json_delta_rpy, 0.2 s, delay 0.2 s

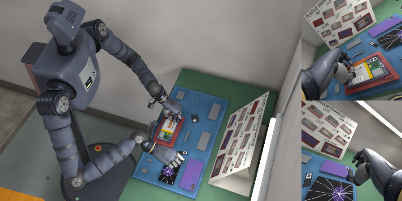R 567 -176 121, 44 6 -90, 87 -27 41, 11, tips 18 28 107, 18 66 108, 7 43 74, -10 40 66, -21 39 60. L 489 73 80, 1 -11 -99, -100 5 -1, 0, tips 17 -35 106, 19 -53 108, 6 -44 68, -10 -41 61, -22 -40 55. Camera 719 -955 1548, -20 60 -78, 96 26 -5

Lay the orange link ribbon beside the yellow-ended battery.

{"left": {"position": {"x": -1.4, "y": -0.5, "z": -13.2}, "rotation": {"roll": 0.5, "pitch": 0.0, "yaw": -0.3}}}
